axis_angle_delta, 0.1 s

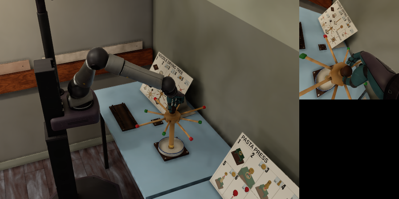R 522 -197 1057, 0 -1 -100, 70 72 0, 43, tips 15 17 124, 24 76 125, 7 76 125, -10 40 66, -21 39 59. Base. Camera -46 -1614 2115, 25 80 -55, 95 -30 0

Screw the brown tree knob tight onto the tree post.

position: 0.0 -0.2 -0.2; rotation: 0.01 0.02 1.00 34.5; gripper: 4.4; thumb: 0.0 0.0 0.0; index: 0.0 0.1 0.0; middle: 0.0 0.0 0.0; ring: 0.0 0.0 -0.1; little: 0.0 0.0 0.0
base: 0.0 0.0 0.0
